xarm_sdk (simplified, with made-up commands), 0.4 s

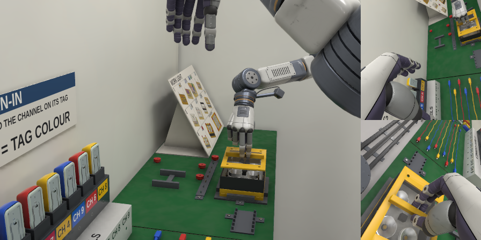R 382 -227 116, 0 0 -100, 0 100 0, 8, tips 15 34 124, 24 57 126, 7 57 125, -10 42 56, -22 42 51. L 441 270 479, 0 0 -100, -42 91 0, 96, tips 15 12 123, 21 -106 124, 4 -106 125, -13 -107 122, -28 -104 102. Base. Camera 307 1038 538, 20 -95 -25, -98 -22 2
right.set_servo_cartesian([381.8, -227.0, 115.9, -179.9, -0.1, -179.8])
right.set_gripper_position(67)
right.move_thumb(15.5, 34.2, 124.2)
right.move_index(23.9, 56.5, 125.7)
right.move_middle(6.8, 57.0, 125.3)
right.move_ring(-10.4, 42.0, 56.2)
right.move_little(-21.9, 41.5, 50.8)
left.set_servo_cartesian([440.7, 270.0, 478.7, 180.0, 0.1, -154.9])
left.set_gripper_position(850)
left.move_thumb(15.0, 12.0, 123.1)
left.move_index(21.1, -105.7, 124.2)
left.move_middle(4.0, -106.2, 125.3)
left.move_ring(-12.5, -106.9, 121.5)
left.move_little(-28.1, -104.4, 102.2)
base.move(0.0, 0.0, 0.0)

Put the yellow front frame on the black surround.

right.set_servo_cartesian([380.5, -227.5, 107.5, -180.3, -0.1, -180.0])
right.set_gripper_position(0)
right.move_thumb(16.3, 42.8, 122.0)
right.move_index(23.2, 51.7, 124.2)
right.move_middle(6.4, 52.9, 123.4)
right.move_ring(-10.2, 41.8, 56.4)
right.move_little(-21.2, 40.7, 51.2)
left.set_servo_cartesian([440.4, 269.9, 478.9, 180.0, 0.2, -154.9])
base.move(0.0, 0.1, 0.0)
